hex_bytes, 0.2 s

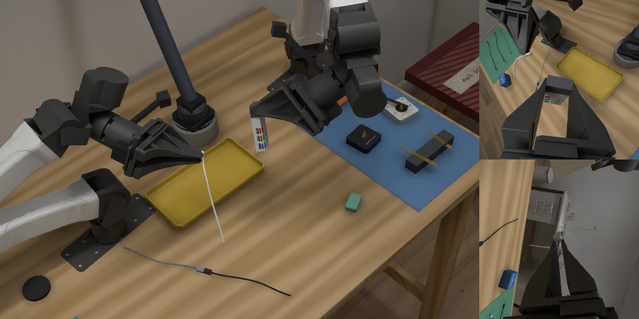R -139 858 797, 86 26 -43, 36 -92 18, 9. L -28 831 883, -81 57 -16, 18 49 85, 35. Camera 1071, -6 74 67, 100 7 0

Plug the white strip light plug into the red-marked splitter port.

7F585E8216FA7F8905F2387F73687680790250D977
